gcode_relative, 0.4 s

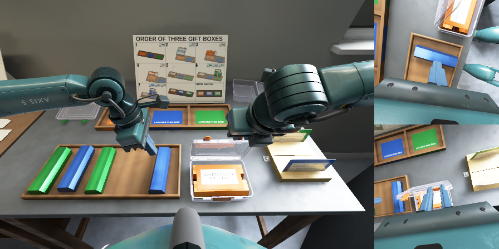R 398 -136 175, 48 1 -88, 3 -100 0, 18. L 401 96 112, 2 -27 -96, -100 -2 -1, 0. Base. Head 0 43. Camera 112 0 478, 73 0 -68, 0 -100 0

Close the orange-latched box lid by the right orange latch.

T1 G91 G1 X-59.3 Y-1.4 Z-27.7 A0.1 B8.8 C0.0 S16.7
T2 G91 G1 X0.0 Y0.0 Z0.0 A0.0 B0.0 C0.0 S0.3
